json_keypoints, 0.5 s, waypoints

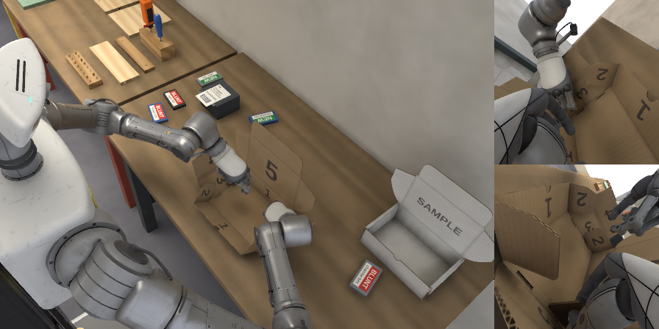R 596 -136 41, 44 2 -90, -2 100 2, 0, tips 19 44 121, 20 57 123, 7 48 68, -11 47 60. L 542 27 107, 21 1 -98, -21 98 -4, 23, tips 16 -25 122, 17 -81 124, 7 -47 81, -11 -44 71. Base. Camera 61 -603 1176, 41 49 -77, 79 -61 3
{"right": {"points": [543.4, -138.7, 149.1, 596.5, -146.2, 41.3, 596.2, -126.2, 41.6], "thumb": [18.6, 43.8, 121.4], "index": [19.5, 57.5, 122.8], "middle": [6.9, 48.2, 68.0], "ring": [-10.8, 46.9, 60.0]}, "left": {"points": [517.1, 25.7, 224.3, 537.9, 47.5, 106.3, 546.7, 5.8, 107.8], "thumb": [15.5, -25.1, 122.1], "index": [16.6, -80.9, 123.6], "middle": [7.0, -47.1, 80.6], "ring": [-11.2, -43.8, 70.9]}, "base": [0.0, 0.0, 0.000]}

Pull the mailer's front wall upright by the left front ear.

{"right": {"points": [543.6, -138.8, 145.1, 596.1, -146.4, 37.0, 595.8, -126.4, 37.3], "thumb": [20.6, 64.1, 111.6], "index": [23.5, 39.7, 112.0], "middle": [6.9, 48.2, 67.9], "ring": [-10.8, 47.0, 60.0]}, "left": {"points": [491.2, 39.4, 232.0, 525.8, 57.5, 117.4, 531.3, 24.5, 118.7], "thumb": [15.6, -29.6, 122.3], "index": [18.4, -70.2, 123.5], "middle": [7.0, -47.1, 80.7], "ring": [-11.2, -43.7, 71.0]}}
